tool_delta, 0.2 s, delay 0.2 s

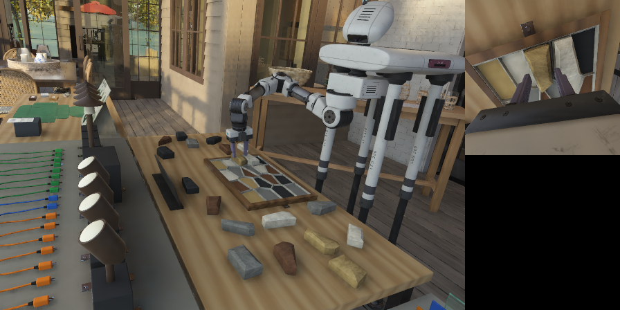R 73 506 1389, 10 99 5, 92 -11 37, 47. Base. Camera 564, 3 35 94, 100 -8 0

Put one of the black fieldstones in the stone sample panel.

R526502476501500509529
